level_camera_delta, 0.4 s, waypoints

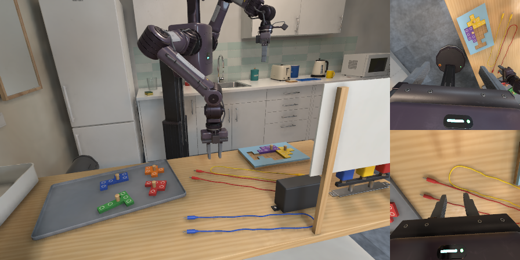R 65 444 864, 0 100 0, 99 0 11, 36. L 353 60 1171, 0 100 0, -31 0 -95, 110. Base. Camera 538, -2 35 94, 100 5 0

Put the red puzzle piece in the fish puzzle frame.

R377501450500449500500 L500500500500500500500 B500500500
